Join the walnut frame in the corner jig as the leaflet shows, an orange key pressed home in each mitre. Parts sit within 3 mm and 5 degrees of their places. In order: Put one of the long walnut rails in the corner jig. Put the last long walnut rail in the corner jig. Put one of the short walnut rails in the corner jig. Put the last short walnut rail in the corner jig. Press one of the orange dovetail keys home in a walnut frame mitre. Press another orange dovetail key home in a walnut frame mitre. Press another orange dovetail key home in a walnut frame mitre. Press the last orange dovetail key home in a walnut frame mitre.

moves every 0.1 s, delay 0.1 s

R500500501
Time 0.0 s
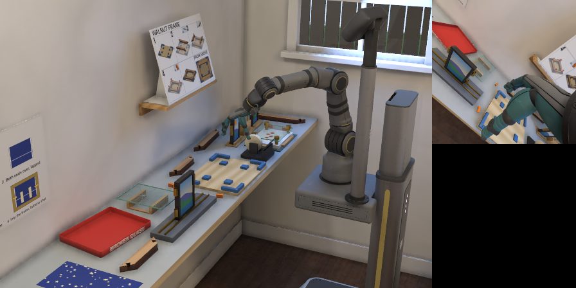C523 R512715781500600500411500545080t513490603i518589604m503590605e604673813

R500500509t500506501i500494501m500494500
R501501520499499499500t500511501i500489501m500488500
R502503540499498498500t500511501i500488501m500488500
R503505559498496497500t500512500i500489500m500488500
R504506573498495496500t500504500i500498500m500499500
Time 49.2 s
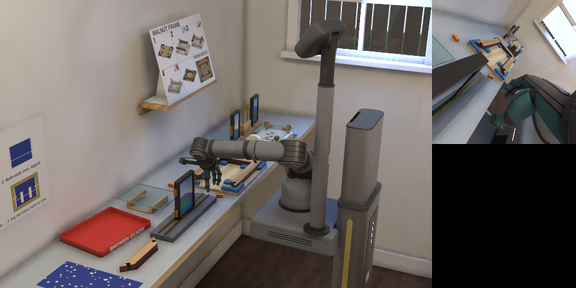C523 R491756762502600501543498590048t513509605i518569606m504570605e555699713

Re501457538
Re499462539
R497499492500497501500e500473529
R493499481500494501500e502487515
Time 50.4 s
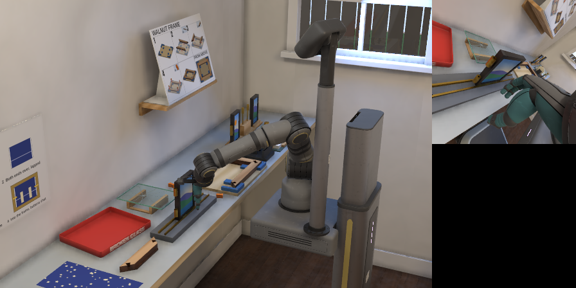C523 R475757724493600500482499598048t513509605i518569606m504570605e557687723

R450510443496454506500
R444512447495455506500
R439514453495456506500
R435516458495458505500
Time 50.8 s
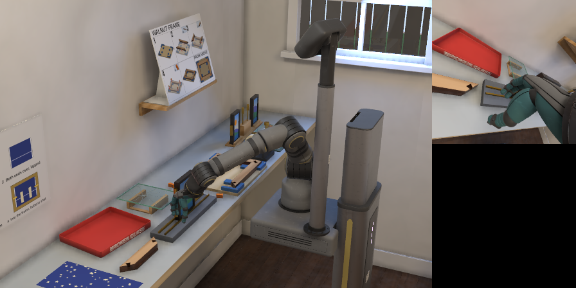C523 R459761706490599492438500579048t513509605i518569606m504570605e551691721

R436518464495463504500
R439519468496469504500
R450518476496477503500
R463516483497484502500
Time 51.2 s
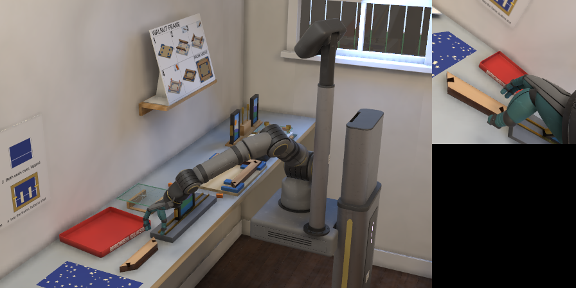C523 R440766694491598484415500552048t513509605i518570606m504570605e537699722

R476513490497490501500
R485510495498494501500
R492507498499496501500
hold
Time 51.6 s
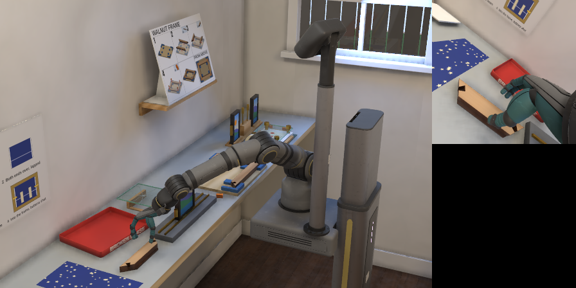C523 R434770691491598482410500544048t513509605i518570606m504570605e532704723

hold
hold
hold
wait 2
R500509500
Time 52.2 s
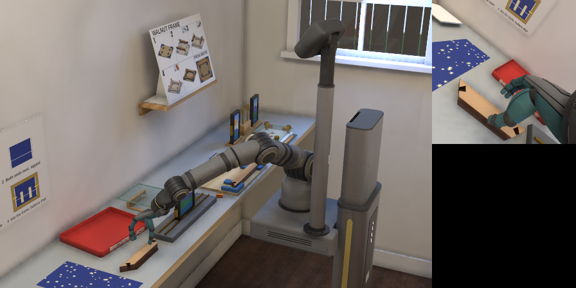C523 R434771691491598482410500543048t513509605i518570606m504570605e532704723

R499518498499501500500
R499527498
R499529498t500503500i500498500m500497500
R500525500t500508500i500492500m500491500
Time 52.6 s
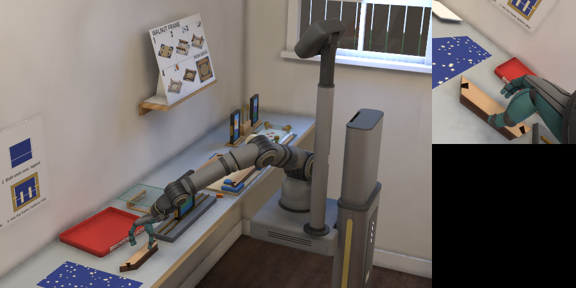C523 R433777690491598481410500544048t513509605i518569606m504569605e530708721

R500519500t500503500i500498500m500499500
Rt501515498i499491499m500495499
R500505501t500503500i500496500m500496500
Rt499504500i500495500
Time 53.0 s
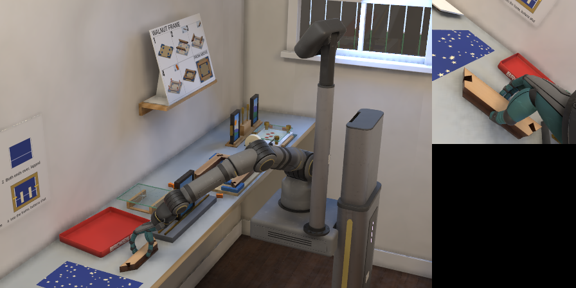C523 R433782690491598481410500544031t513518604i518562605m504563605e530710720

Rt499499500i500499500m500498500
Rt501515497i500490498m500497499
Rt503529490i499482495m500493497
Rt504534486i499478492m500490496
R500500501t503530488i499480493m500491497
Rt503528489m500490497
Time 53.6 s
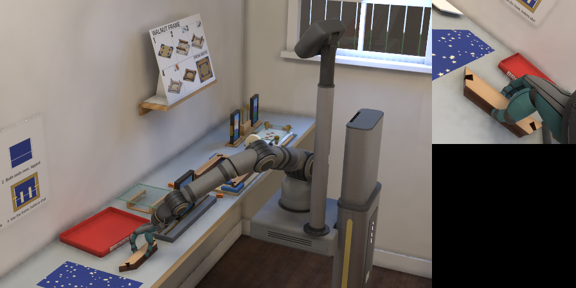C523 R433782690491598481410500544028t513520604i517561605m503561605e530710720

Rt502525491i500481495m500491498
Rt502522493i500484496m500492498
Rt502518495i500487497m500494499
R500498501t501512497i499491498m500496499
R500488502500499500500t501509498i499493498m500497499
R500475505500498500500t501507499i500494499m500498500
R499456517500495500500t501510498i500492499m500497499
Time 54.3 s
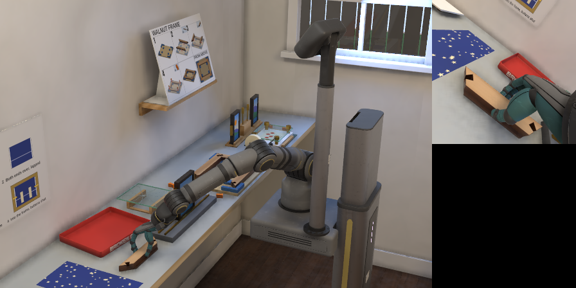C523 R433780691491598481410500543029t513519604i517561605m503561605e530708721

R498443530500492500500t501517496i500489498m500495499
R498436543500489500500t502521494i499486497m500494498
R498435550500487500500
R499437554500485500500t502519495
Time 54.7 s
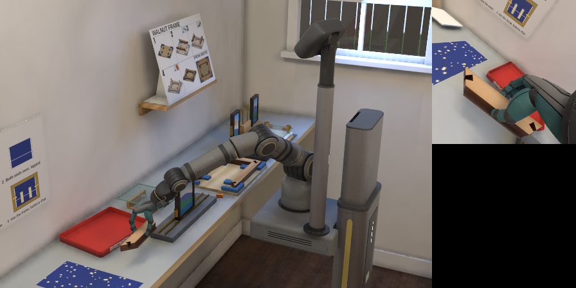C523 R433762701493598480406500534028t513519604i517561605m503561605e532695731

R500439557500484500500t501518496i500487497
R503442560500483500500t501517496i500488497
R506446564500481500500t501516496
R512452567500480500500t501514496i500490497m501496499
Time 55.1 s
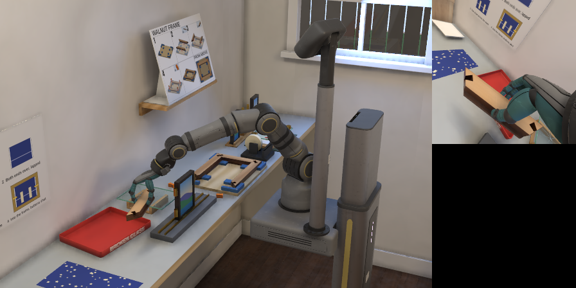C523 R433744719497598479401500517029t513519605i517560605m503561605e536683747

R518458570500479500500t501513497i500491498
R525466571500479500500t501512497i500492498
R530473572500478500500t501516496i500490498
R535482573500477500500t501518496i499489498m500495499
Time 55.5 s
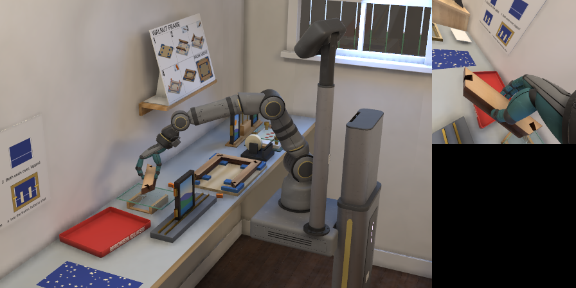C523 R440733741501598479400500494029t513519604i518560605m504561605e543677761

R538488572500477500500t502518495i499488497
R541494572500476500500
R543497571500476500500t502516496
R544499571500476500500t501515497i500489498
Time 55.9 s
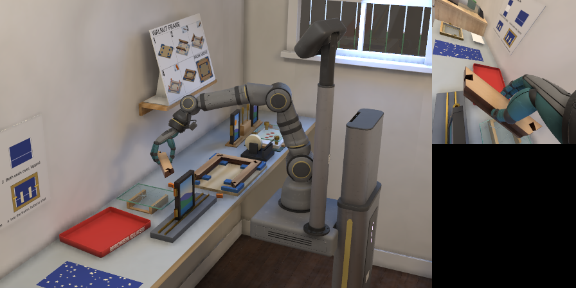C523 R452730763506598481405500470028t513519604i517561605m504561605e550674768

R544500570499477500500t501514497m500495499
R544500570499477499500i500490498
R545500571499477499500t501513497i500491498m500496499
R545501571500477499500t501511497i500492498m500497499e488507520
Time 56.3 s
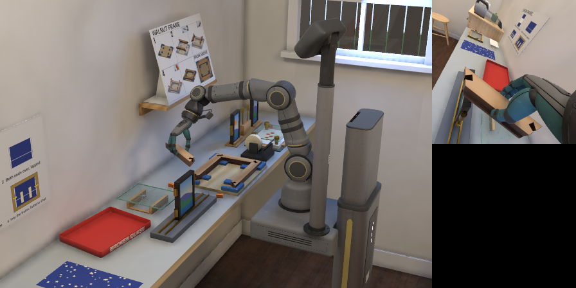C523 R466729785510598482415499447029t513519605i518560606m504561605e551674774

R545504571500478499500t501509498i500493499
R544510569500479499500i499494499m500498499
R543519567500479499500t501512497i499493498m500497499
R540533562500480499500t501514497i499491498m500496499
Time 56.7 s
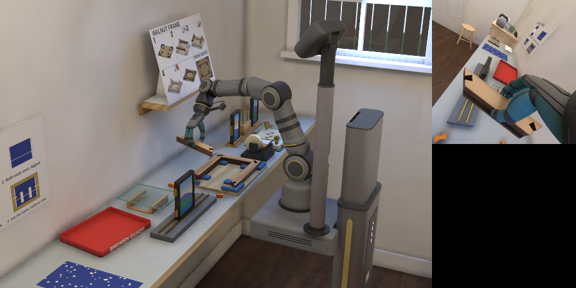C523 R480732806513598485430499429029t513519604i517561606m504561605e546677781

R535546555500481499500t501515497i500490498
R527560543500483499500t502518495i500488497m500495498
R520569531500484499500m500494499
R513572519500486500500
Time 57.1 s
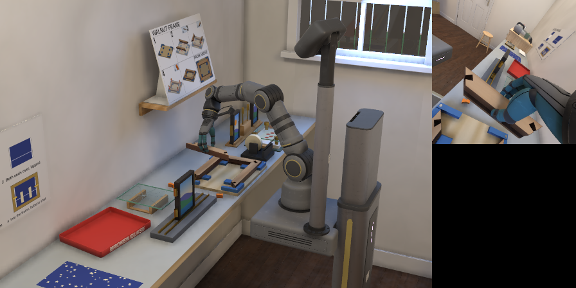C523 R489748821516598488445499417028t514519604i518561605m504561605e540684791

R507568510500488500500t501516496m500495499
R504556504500491500500
R502542501500494500500t501515496i500489497
R501528500t501514497i500490498m500496499e490511504
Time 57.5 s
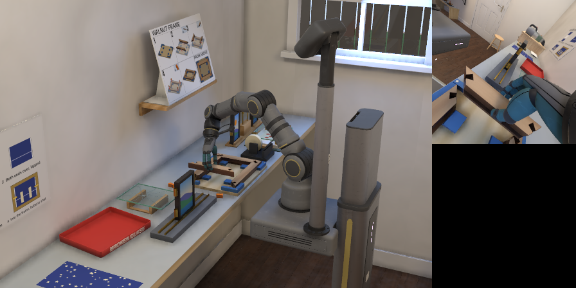C523 R491767824518598489455499411029t514519604i518560605m503561605e535691797

R500518500501498500500
hold
Rt501514497
Rt501513497i499491498
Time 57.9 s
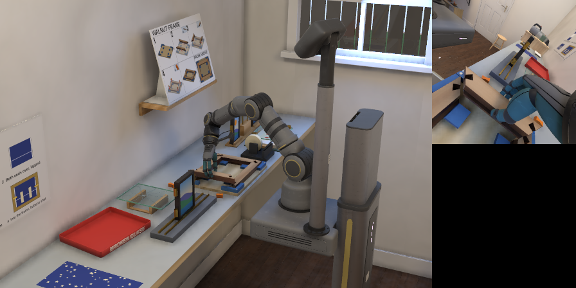C523 R491772824518598490456499410029t514519605i518560605m503561605e533693797

hold
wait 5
R500500500
hold
hold
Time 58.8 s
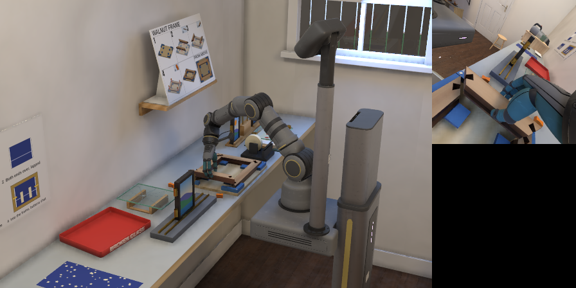C523 R491772824518598491456499410029t514519605i517561605m503561605e533693797

R500502498500499501500
R500504497500498502500
R500506497
R500507499
R501506501
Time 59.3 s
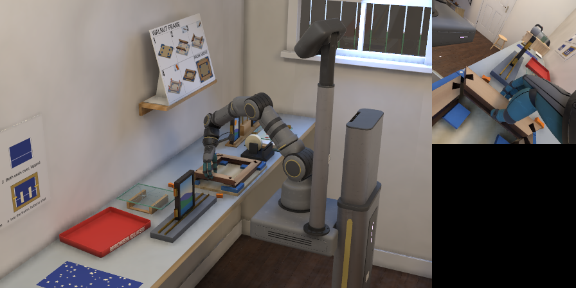C523 R491773823517598491458499409029t514519605i517561605m503561605e533693797

R501505503
R502503503
R502503503t500513497
R501504502
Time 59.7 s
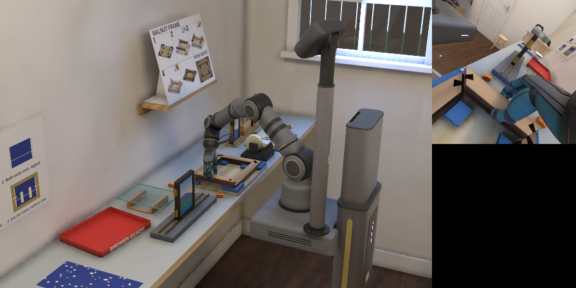C523 R491775824516598491458499409029t514519605i517561605m503561605e533694798

R500506501
R500507500
R500507500
R502507499
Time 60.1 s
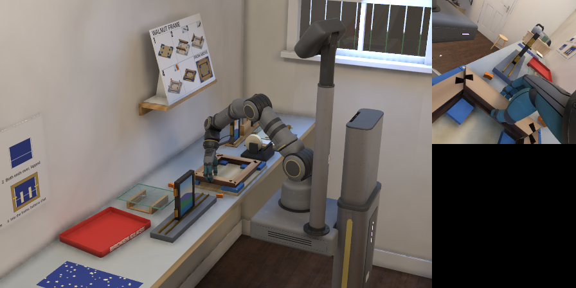C523 R492777824516598491458499409029t513519605i517560605m503561605e533694798

R502506499
R499505500
R497504501
R498505501t501515497
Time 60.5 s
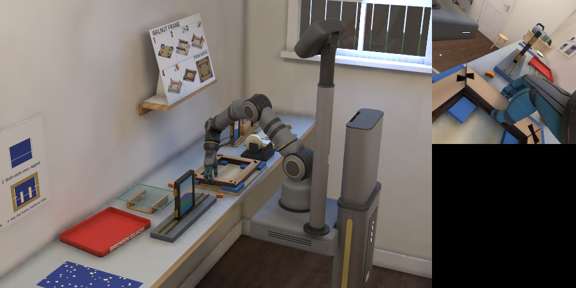C523 R492778824516598491458499409029t513518605i517560605m503560605e532695799

R500505500
Rt500516496i500491498
R501502500t500512498i500493499m500497499
R501501500t500504500i500498500m500499500
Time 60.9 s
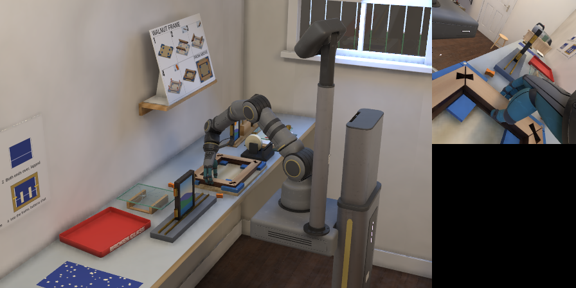C523 R492780824516598491458499409029t513518605i517561605m503561605e532695799

Rt500499500i500501500m500501500
Rt500499500i500501500m500501500
Rt500498500i500502500m500502500
Rt500498500i500502500m500503500
Rt500494500i500505500m500506500
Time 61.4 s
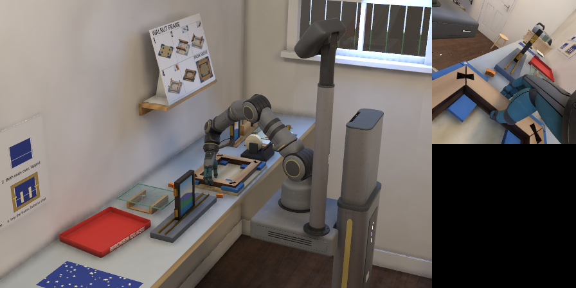C523 R492780824516598491458499409034t513516605i517563605m503563605e532696799

Rt500495500m500504500
hold
hold
hold
R499488500
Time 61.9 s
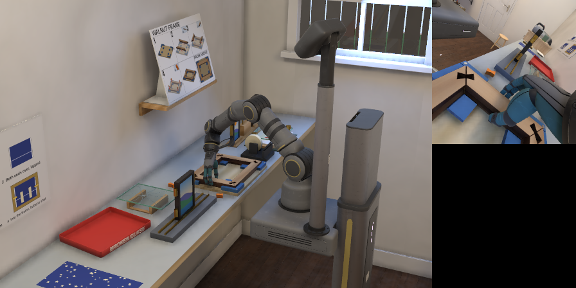C523 R492780824516598491458499409043t513511605i517567605m503567606e532696799

R494478499
R474474496501504502500
R452478494503508505500t500504500i500497500m500497500
R433486497505514508500t500506500i500495500m500495500
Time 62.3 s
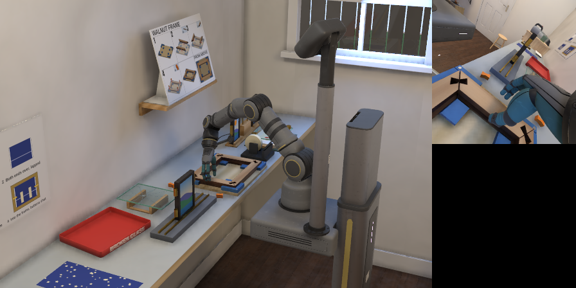C523 R486773823515599492455499411042t513512605i517566605m503567606e532694798

R424493502507519511500t500507500i500495500m500495500
R424497506508519511500t500505500i500495500m500495500
R429500508507517510500t500504499m500498499
R443502508505512507500t501515496i500490498m500494498
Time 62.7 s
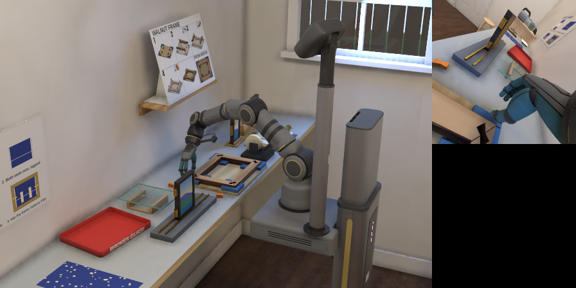C523 R462772825504600497440500420029t513518605i517560606m503561605e527699797

R457503506t500504499i500497499m500498499
R471503505t501513497i500491498m500495499
R481503503t499494502i500503501m500501501
hold
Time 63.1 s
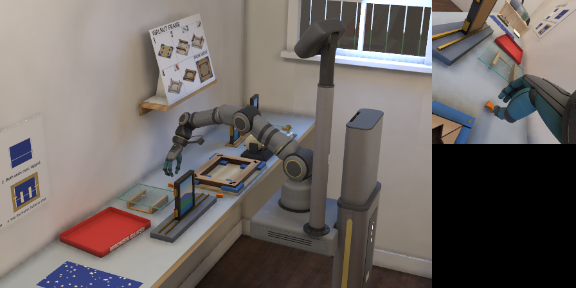C523 R451773826500600499435500424013t513529603i517553604m503557604e523707799

hold
hold
R500500501i500501500
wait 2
R500500500
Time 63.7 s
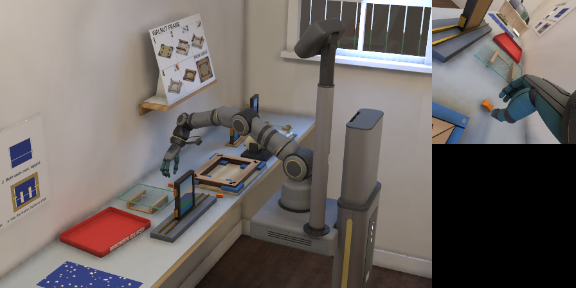C523 R449773827500600500435500424025t512520605i517558605m503559605e522708799

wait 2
R500507497500498500500
R501516495500497500500
R501523494500496500500
R501526495t500504500i500497500m500498500
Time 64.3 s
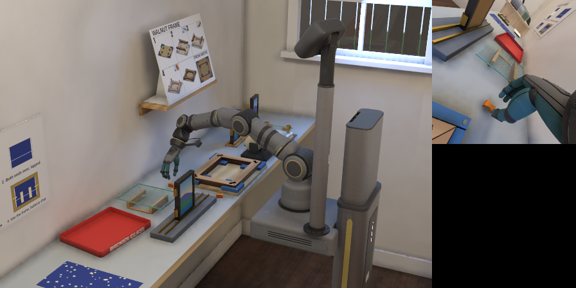C523 R449777825500600500437500423025t512520605i517558605m503559605e521709799

R501522497500498500500t500506500i500495500m500495500
R501517499e495507498
R500510500t500506500i500495500m500495500e496505498
Rt500505500i500495500m500495500
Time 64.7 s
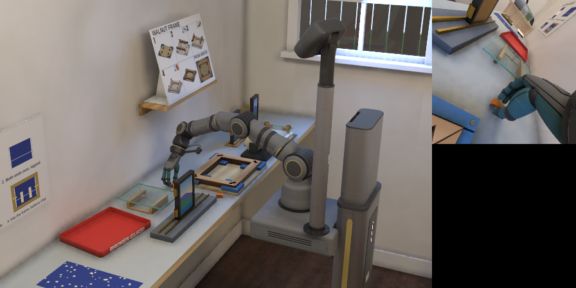C523 R450783824500600500438500422014t512526605i517553605m503554605e520712799

Rt500505500i500495500m500495500
Rt500505500i500495500m500495500
Rt500501500m500495500
Rt501505498i500498499m500499499
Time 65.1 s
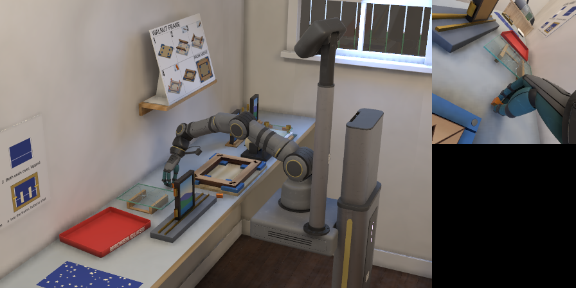C523 R450783824500600500438500422007t512529605i518549606m503549606e520712799

Rt501509497i500496498
hold
Rt500509497i500495498m500497499
hold
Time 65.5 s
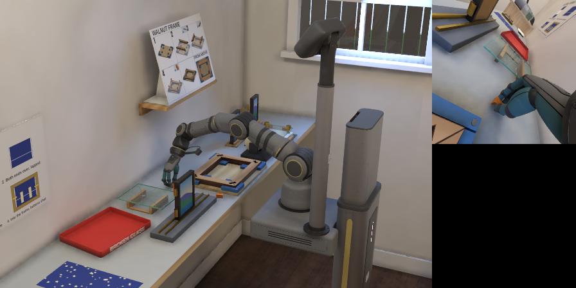C523 R450784825500600500438500422006t513531605i518549605m503550605e520712799

Rt501508498
hold
hold
R501488501500502500500
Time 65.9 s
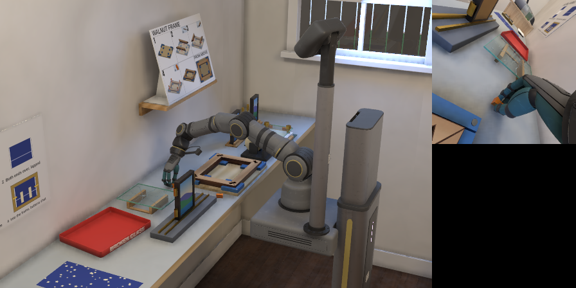C523 R450784825500600500438500422006t513530605i518549605m503550605e520712799

R505477502501505499500
R519468508504516496500
R536468514506527493500
R548475519507535491500
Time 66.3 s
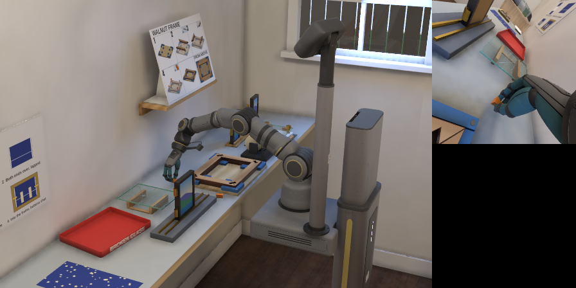C523 R454776827503600503428504430006t513530605i518549605m503550605e524702796

R552483521506536491500
R546492519505530492500
R536498515503522494500
R524502510502514496500
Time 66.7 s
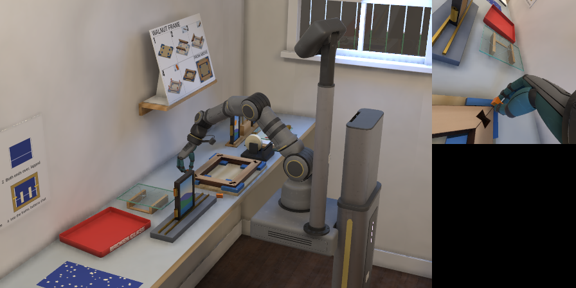C523 R469772832513599506410514459006t513530605i518549605m503550605e532689790

R515504507501508497500
hold
hold
R501501500
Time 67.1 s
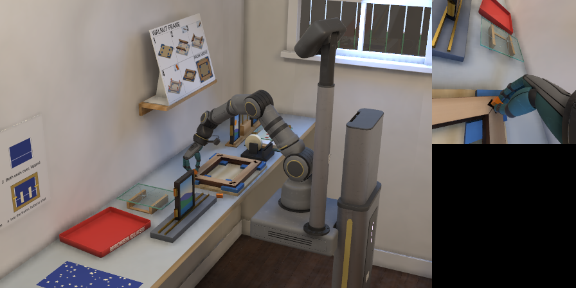C523 R473773834516599506407517466006t513530605i518549605m503550605e533688789

hold
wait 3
R500502500
R501505500500499501500
R501506500
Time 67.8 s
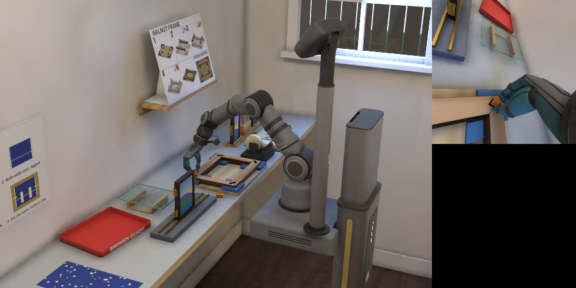C523 R473774834516599506408517466006t513530605i518549605m503550605e533688789

R500506500
R499504500500499500500
R498502499
R499501500499499503500
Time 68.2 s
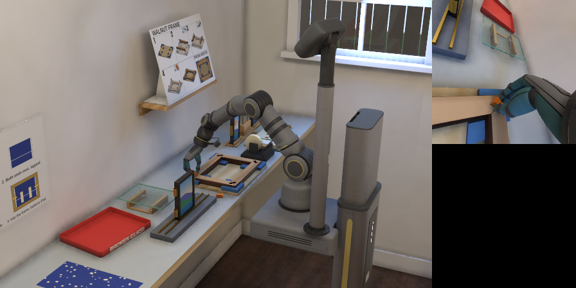C523 R473775834515599506408516465006t513530605i518549605m503550605e532689790

R500501500497500507500
R503502501496500510500
R503502501496500512500
R503502501497500511500
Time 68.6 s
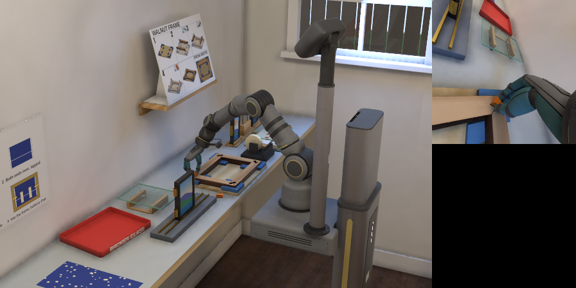C523 R473776834507600503407507464006t513530605i518549605m503549605e535688792

R503501501497500509500
hold
hold
hold
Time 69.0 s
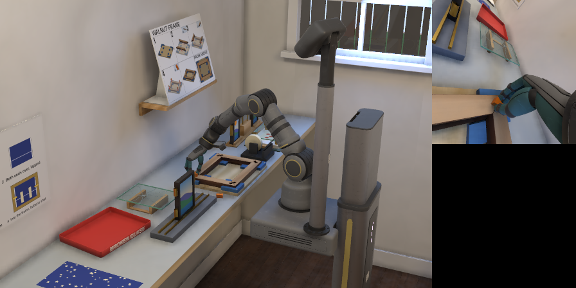C523 R473776834499600500407499464006t512530605i518549605m503549605e537688793

hold
Rt500506498i500497499
Rt500502500i500499500m500499500
Rt500499500i500501500m500501500
Rt500498500i500501500m500501500
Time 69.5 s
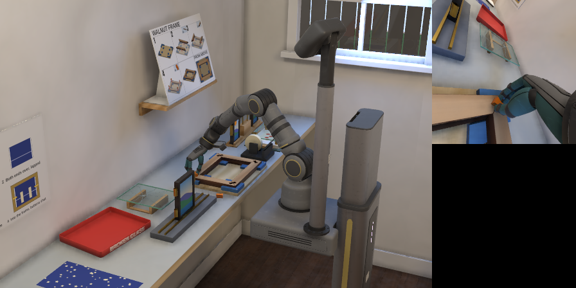C523 R473776834499600500407499464007t512530605i518550605m503550606e537688793

Rt500498500i500502500m500502500
Rt500497500i500502500m500503500
Rt500493500i500505500m500505500
Rt501492500
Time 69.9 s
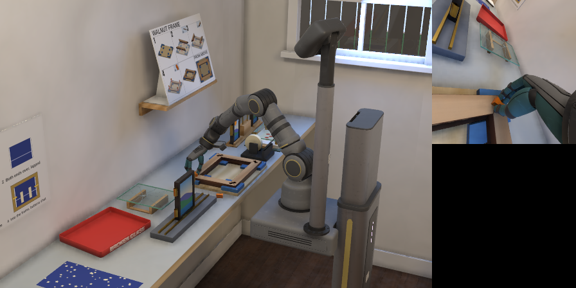C523 R473776834499600500407499464011t512528605i518552605m503552606e537688793

Ri500502500m500502500
Rt501495499
hold
hold
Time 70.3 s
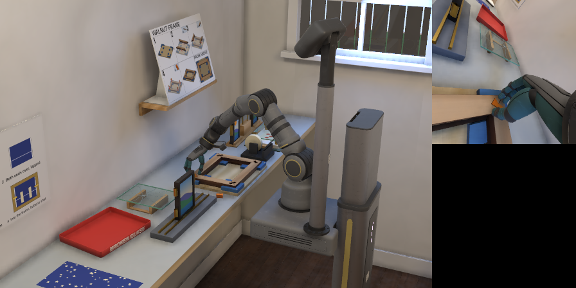C523 R473776834499600500407499464021t513521604i518555605m503555606e537688793

Rt500502500
R501496501500500499500
R502492501501500497500t500503501
R505490502501500495500
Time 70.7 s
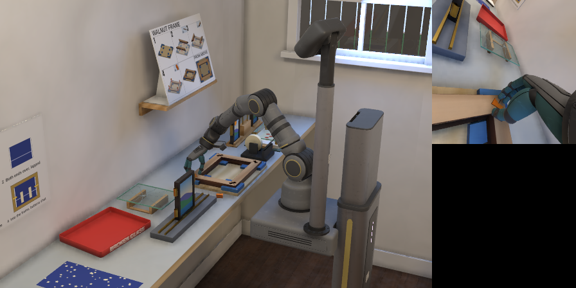C523 R474775834500600500407500464020t513522604i518555605m503555606e537687793

R508492503501500495500
R510497504501500496500
R509502504
R506506502
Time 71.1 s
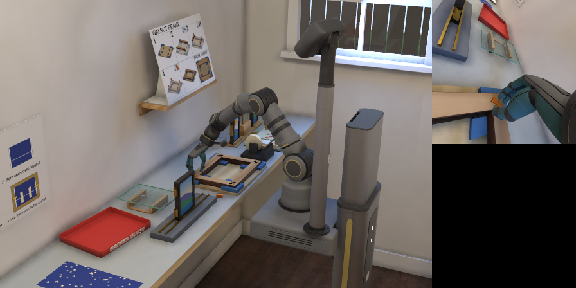C523 R476774835504600502407505464019t513523605i518555605m503555606e537686792

R504508501
R502508501
R501508501
R500508501m501500500
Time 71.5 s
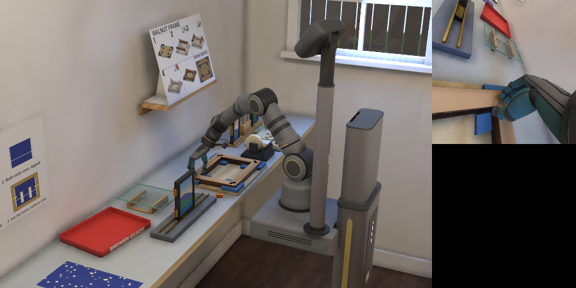C523 R477776835505600502407505464018t513523605i518554605m503555605e537687793

R501509501i500501500
R501510501
R501512501
R501512501i499502501
